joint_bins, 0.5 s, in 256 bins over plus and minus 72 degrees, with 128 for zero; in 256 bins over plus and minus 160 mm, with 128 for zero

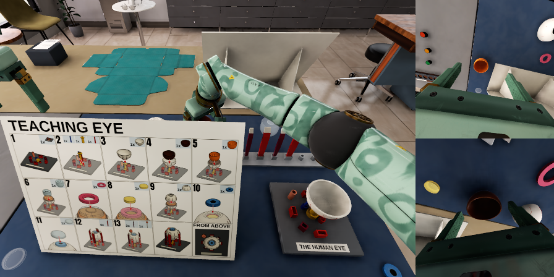R joints 86 -2 -77 50 -140 84 -13, 657 41 51, 28 19 -94, -63 77 -3, 100. L joints 136 62 -121 87 141 -112 57, 516 434 216, -1 1 -100, -1 -100 -1, 100. Torso joints 253. Base. Camera 182 2 486, 67 2 -74, 3 -100 0

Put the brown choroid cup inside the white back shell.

128 128 128 127 128 127 128 232 128 128 128 128 128 128 128 232 128 128 128 128
